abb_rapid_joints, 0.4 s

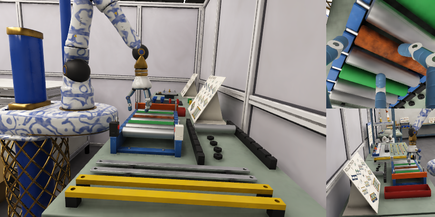R joints 42 7 50 140 -11 32 16, 357 29 110, 7 0 -100, 100 1 7, 75, tips 0 -61 147, 33 19 147, -33 19 147. Torso joints 569. Base. Camera 486 -872 286, -4 98 -19, 100 5 4
MoveAbsJ [42.3,6.8,50.1,139.9,-10.8,32.2,15.5], vmax, fine, tool0;
g_MoveTo 75.1;
Set_thumb [0.0,-60.9,146.9];
Set_index [32.6,19.3,147.0];
Set_middle [-32.7,19.2,147.3];
Set_torso [569.3];
Set_base [0.0,0.0,0.0];

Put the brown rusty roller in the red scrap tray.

MoveAbsJ [41.0,8.3,49.0,140.9,-13.4,29.8,18.0], vmax, fine, tool0;
g_MoveTo 73.1;
Set_thumb [0.0,-61.8,146.8];
Set_index [30.6,18.3,146.9];
Set_middle [-30.6,18.2,147.1];
